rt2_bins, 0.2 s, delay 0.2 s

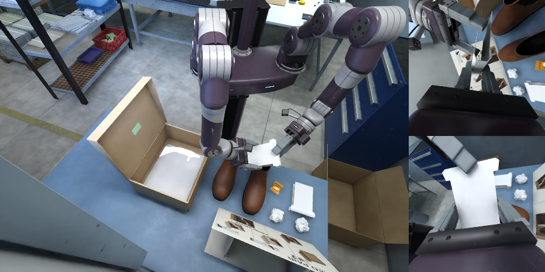R 399 -39 1050, 0 86 -52, 96 -14 -23, 84. L 417 31 1093, 37 -71 -60, -9 62 -78, 26. Base. Camera 760 -332 1727, -58 13 -80, 17 99 4

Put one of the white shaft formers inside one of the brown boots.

0 128 121 132 128 128 128 0 128 128 128 128 128 128 188 128 128 128
